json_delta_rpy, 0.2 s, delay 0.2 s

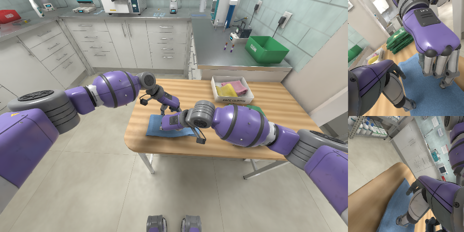R 456 13 841, 40 0 -92, 0 100 0, 44, tips 15 7 125, 15 87 126, 6 44 74, -10 40 66. L 539 12 838, -1 0 -100, 0 100 0, 44, tips 15 -7 125, 15 -87 125, 6 -43 74, -10 -40 66. Base. Head 0 52. Camera 160 0 1310, 62 0 -78, 0 -100 0

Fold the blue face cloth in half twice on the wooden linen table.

{"right": {"position": {"x": -0.6, "y": 0.1, "z": -1.5}, "grip": 0.46}, "left": {"position": {"x": -0.2, "y": -0.3, "z": -1.2}}}
